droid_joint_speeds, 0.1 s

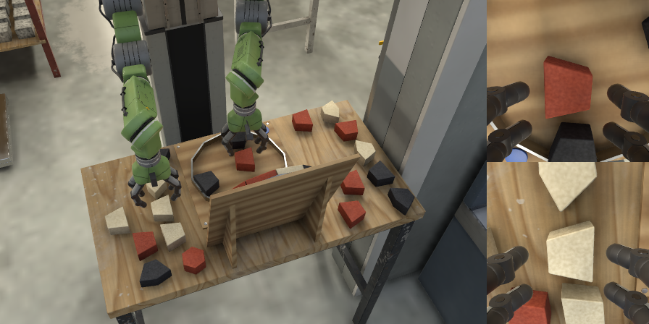R joints 6 10 33 61 133 130 40, 557 -249 84, 0 0 -100, 6 100 0, 63, tips 18 -39 146, 18 39 146, -18 39 146, -18 -40 146. L joints -24 -9 57 54 135 128 -124, 474 26 87, 0 0 -100, -20 -98 0, 63, tips 18 40 147, 18 -39 146, -18 -39 146, -18 40 146. Torso joints 826. Base. Camera 1368 -289 1161, -60 21 -77, 33 94 0

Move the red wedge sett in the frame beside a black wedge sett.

[0.00, 0.00, 0.00, 0.00, 0.00, 0.00, 0.00, 0.50, 0.000, 0.000, 0.000, 0.000, 0.000, 0.000, 0.000, 0.000, 0.000, 0.000, 0.000, 0.000, 0.00, 0.07, -0.26, 0.00, 0.18, -0.30, 0.18, 0.50, 0.000, 0.000, 0.000, 0.000, 0.000, 0.000, 0.000, 0.000, 0.000, 0.000, 0.000, 0.000, 0.000, 0.000, 0.000, 0.00]
